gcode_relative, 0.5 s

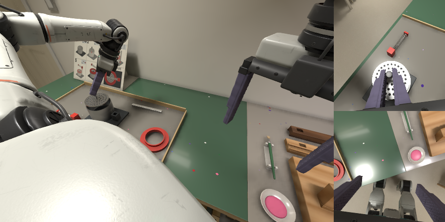R 366 72 277, 0 0 -100, 0 -100 0, 128. L 194 639 162, -53 21 -82, 37 93 0, 14. Base. Camera 123 64 492, 47 57 -67, 77 -64 0

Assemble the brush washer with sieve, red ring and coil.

T2 G91 G1 X0.9 Y0.7 Z-29.4 A0.3 B-0.4 C0.3 S0.0
